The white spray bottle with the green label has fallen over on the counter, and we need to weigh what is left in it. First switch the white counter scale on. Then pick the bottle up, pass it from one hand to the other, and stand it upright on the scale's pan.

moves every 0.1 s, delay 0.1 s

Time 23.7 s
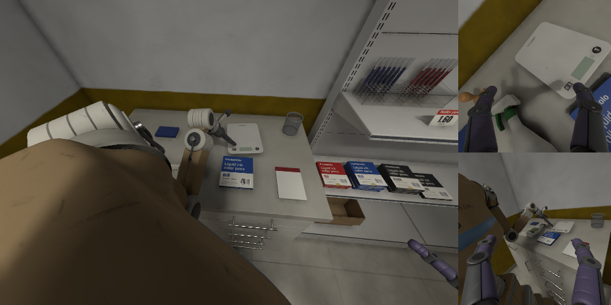C549 R569576254436507576574530560126t500426646i500574647e593589153 L493623387525576560567531433126t500575646i500426647e467611294

L501519509499500501500
L502518507
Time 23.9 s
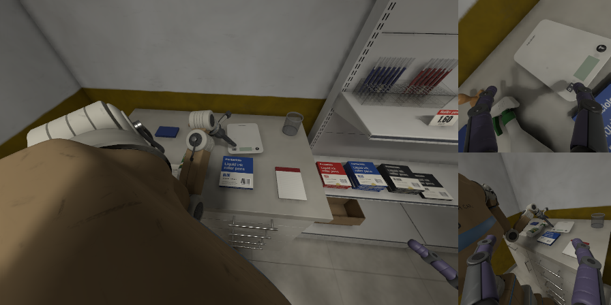C549 R569576254436507576574530560126t500426646i500574647e593589153 L493627389525577559567531432126t500575646i500426647e469611294

L502515503
L502511501
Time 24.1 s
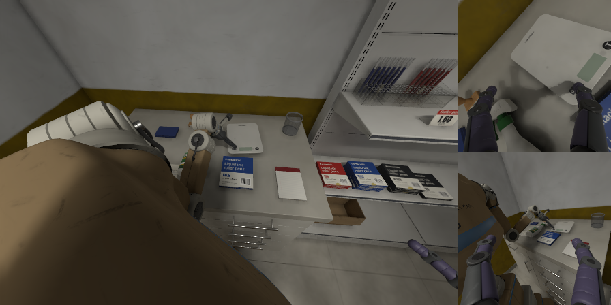C549 R569576254436507576574530560126t500426646i500574647e593589153 L494631390524577559567531432126t500575646i500426647e468611294

L501506500
hold
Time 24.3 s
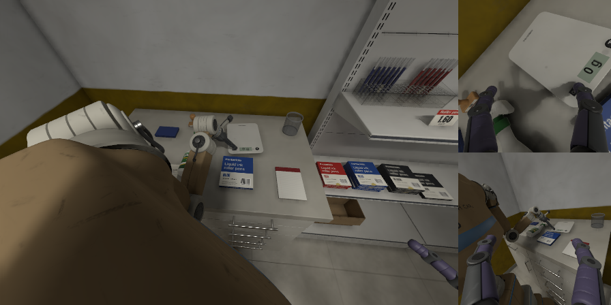C549 R569576254436507576574530560126t500426646i500574647e593589153 L495633390524577559567531432126t500575646i500426647e469611293

hold
L499501500
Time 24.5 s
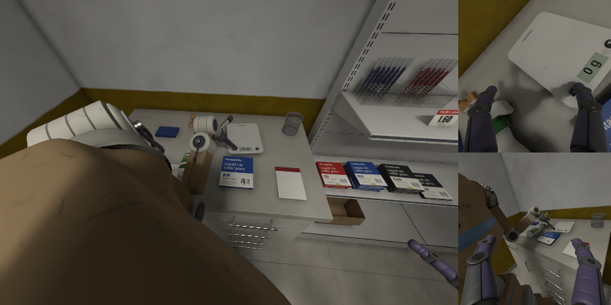C549 R569576254436507576574530560126t500426646i500574647e593589153 L495633391524577559567530432126t500574646i500426647e470611294

hold
L497492499500500500500
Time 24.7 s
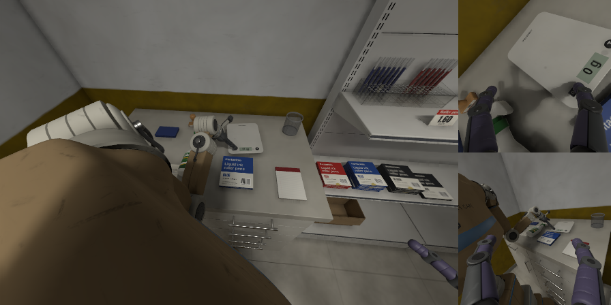C549 R569576254436507576574530560126t500426646i500574647e593589153 L495633390524577558567530432126t500575646i500426647e470611293

L495476498499498500500
L490471493497494499500
